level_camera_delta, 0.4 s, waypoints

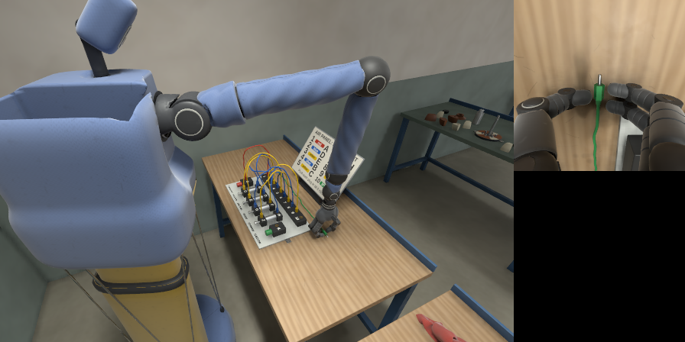R 312 995 883, 0 100 -1, -94 0 -33, 22, tips 0 -23 158, 15 21 160, -15 22 160. Base. Camera 1847, -1 57 82, 100 2 0

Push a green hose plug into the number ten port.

R499503501500500500488t500504500i500492500m500494500
